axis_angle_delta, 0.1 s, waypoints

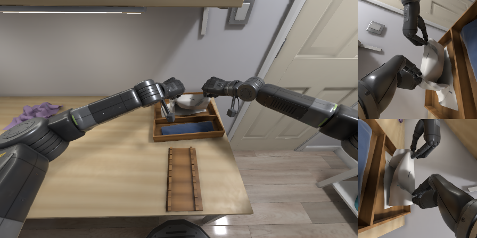R 686 -176 129, 64 3 -77, 34 89 32, 0, tips 15 36 125, 22 50 126, 3 50 127, -13 47 121, -28 49 109. L 662 -19 143, 64 3 -77, -43 85 -32, 0, tips 15 -40 124, 22 -54 127, 4 -50 125, -13 -47 122, -28 -49 109. Base. Head -3 36. Camera 169 -6 497, 69 -4 -72, -5 -100 1

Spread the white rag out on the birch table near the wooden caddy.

right position: 0.5 0.3 3.9; rotation: 0.04 -1.00 0.03 5.2; thumb: 0.1 1.4 -0.4; index: -0.1 -0.8 -0.3; middle: 0.1 -0.6 -0.3; ring: 0.0 0.1 0.0; little: 0.0 0.0 0.0
left position: 1.0 0.4 3.7; rotation: 0.08 -1.00 0.00 5.1; thumb: 0.1 -0.7 -0.3; index: -0.1 1.1 -0.4; middle: 0.1 0.2 -0.1; ring: 0.0 0.0 0.0; little: 0.0 -0.1 0.0
base: 0.0 -0.1 0.0
head: 0.1 0.9
